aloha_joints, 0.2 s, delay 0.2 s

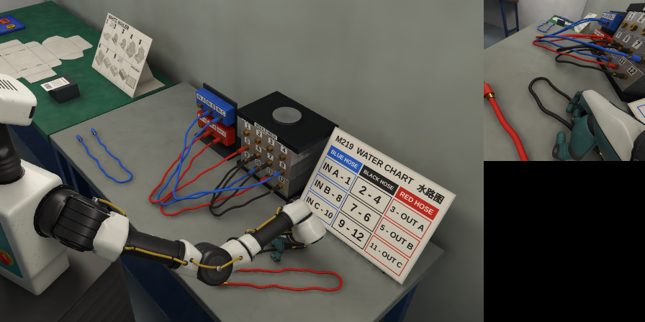R joints 36 40 56 73 -98 -62, 456 -441 846, -24 19 -95, 61 79 0, 25, tips 16 19 106, 16 75 107, 6 43 74, -10 40 66, -22 39 59. Torso joints 363. Base. Camera -431 -821 2010, 68 37 -64, 48 -88 1
[0.629, 0.698, 0.969, 1.273, -1.719, -1.085, 0.26, 0.016, 0.019, 0.106, 0.016, 0.075, 0.107, 0.006, 0.043, 0.074, -0.010, 0.040, 0.066, -0.022, 0.039, 0.059, 0.363, 0.000, 0.000, 0.000]

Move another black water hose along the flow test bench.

[0.617, 0.722, 1.032, 1.306, -1.741, -1.034, 0.26, 0.016, 0.019, 0.106, 0.016, 0.075, 0.108, 0.006, 0.043, 0.074, -0.010, 0.040, 0.066, -0.021, 0.039, 0.059, 0.363, 0.000, 0.000, 0.000]
